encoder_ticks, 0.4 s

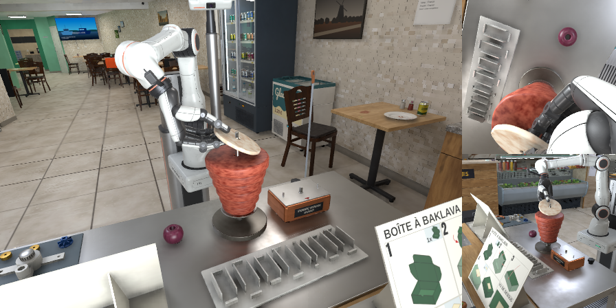R joints 36 1 98 -2 109 37, 526 -92 312, 35 88 -32, -10 -31 -95, 11, tips 21 47 178, 30 79 179, 6 79 177, -18 76 174, -39 77 155. Torso joints 468. Camera 1181 -394 571, -82 41 -40, 46 88 -4
2459,2061,3164,2027,3290,2465,11,21,47,178,30,79,179,6,79,177,-18,76,174,-39,77,155,468

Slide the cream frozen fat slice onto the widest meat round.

2435,2056,3145,1962,3287,2510,29,21,41,176,30,92,178,6,90,177,-18,91,172,-39,92,155,468
